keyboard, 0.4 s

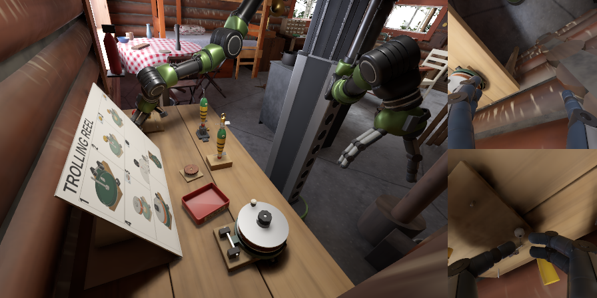R -318 449 725, -46 88 -11, -10 -18 -98, 18, tips 0 -18 129, 12 17 130, -12 17 130. L 388 284 354, -8 96 -26, 96 1 -26, 126, tips 0 75 145, 12 -74 147, -12 -74 147. Base. Camera 1318, 5 59 81, 100 -9 0

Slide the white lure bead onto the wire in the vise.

R> d1 f9
